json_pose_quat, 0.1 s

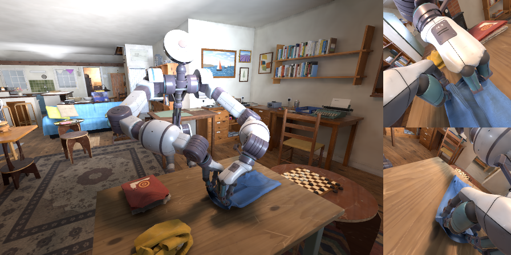R 756 -39 822, 1 -6 -100, -26 96 -6, 0, tips 22 53 151, 35 69 154, 6 65 152. L 847 -11 823, 1 -5 -100, -26 97 -5, 0, tips 24 -52 151, 31 -73 155, 6 -68 154. Base. Camera 1388 -336 1308, -92 30 -27, 31 95 -2
{"right": {"position": [0.756, -0.039, 0.822], "rotation": [0.003, -0.131, 0.991, -0.032], "gripper": 0.000, "thumb": [0.022, 0.053, 0.151], "index": [0.035, 0.069, 0.154], "middle": [0.006, 0.065, 0.152]}, "left": {"position": [0.847, -0.011, 0.823], "rotation": [0.002, -0.130, 0.991, -0.024], "gripper": 0.000, "thumb": [0.024, -0.052, 0.151], "index": [0.031, -0.073, 0.155], "middle": [0.006, -0.068, 0.154]}, "base": [0.000, 0.000, 0.000]}

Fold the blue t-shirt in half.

{"right": {"position": [0.755, -0.038, 0.829], "rotation": [0.002, -0.131, 0.991, -0.038], "thumb": [0.025, 0.081, 0.138], "index": [0.029, 0.047, 0.144], "middle": [0.007, 0.059, 0.149]}, "left": {"position": [0.847, -0.009, 0.830], "rotation": [0.001, -0.130, 0.991, -0.030], "thumb": [0.026, -0.080, 0.138], "index": [0.029, -0.048, 0.144], "middle": [0.007, -0.059, 0.149]}}
